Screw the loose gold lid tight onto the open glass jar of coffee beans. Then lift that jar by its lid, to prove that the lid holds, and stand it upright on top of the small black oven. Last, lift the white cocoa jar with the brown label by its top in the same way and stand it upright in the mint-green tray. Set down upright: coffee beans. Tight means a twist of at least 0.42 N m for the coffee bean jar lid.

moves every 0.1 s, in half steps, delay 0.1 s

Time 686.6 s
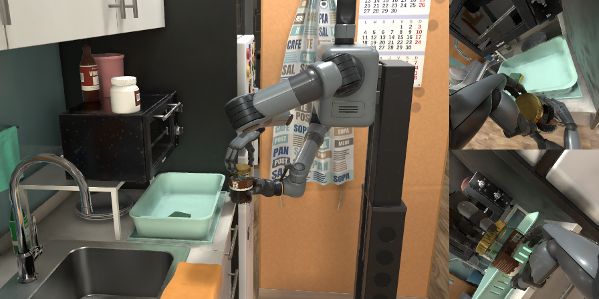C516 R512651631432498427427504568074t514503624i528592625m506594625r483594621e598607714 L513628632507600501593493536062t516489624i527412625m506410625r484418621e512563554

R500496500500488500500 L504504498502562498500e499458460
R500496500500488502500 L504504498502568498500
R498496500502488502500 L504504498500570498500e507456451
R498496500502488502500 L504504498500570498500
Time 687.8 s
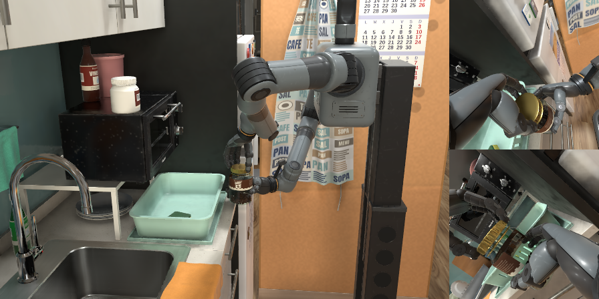C516 R512651631455498411411505545074t514503624i528592625m506594625r483594621e591601723 L513629631501600494540494409062t518490624i527412625m506410625r484418621e517535533

R498496502502488500500 L500504498498570498500e485424546
R498498502502488500500 L500504498498570498500
R498498502502488500500 L500504498500570500500
R498498502500486500500 L498504500500568500500
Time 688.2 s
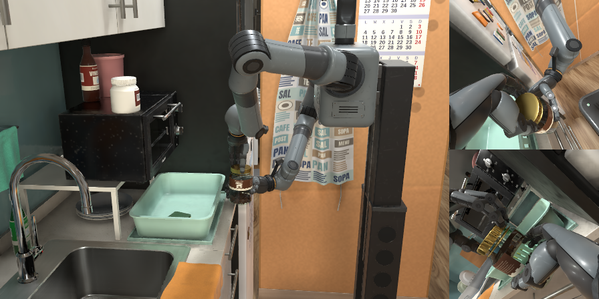C516 R512651631463498407407504537074t513502623i528592625m506594625r483595621e588599725 L513629631498600495489495401062t518490624i527412625m506410625r484418621e514517547

R498496502500486500500 L498502500498568500500e497424629
R498496500502488500500 L498500498498568500500
R500498498502488500500 L498502498498570500500e499484583
R498498498500488500500t508545493 L498504496498570500500t503457488e495504559
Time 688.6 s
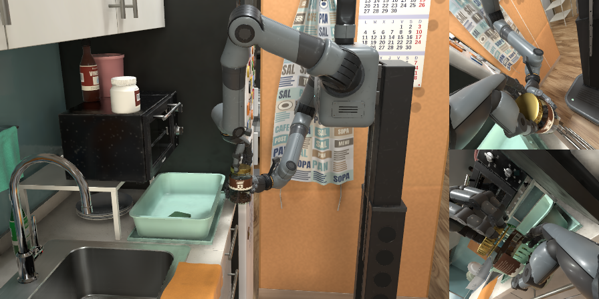C516 R512651631472498404404504528074t513503624i528592625m506594625r483595621e584597727 L512629631495600497442495419062t518490624i527412625m506411625r484418621e514506569

R498498498502486500500 L499504494498570500500e494514551
R498498498502486500500 L500504498498570500500e493520541
R498498502500488500500 L500504500498568500500e489532527
R500498502500490498500 L500504500498556500500e490530517
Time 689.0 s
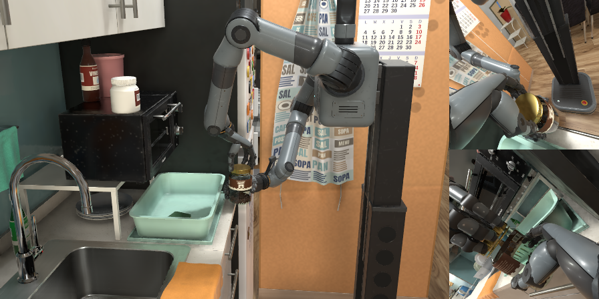C516 R512651631481498402402504519074t513502624i528592625m506594625r483595621e580595728 L512629631494600499410494458062t517490624i527412625m506410625r484418621e512510576

R498498500502492498500 L500504500500542500500e493522511
L500504500500530500500e493522507
L500502500498524500500e494518501
R500496498500500500500 L502502500498522500500e494520497
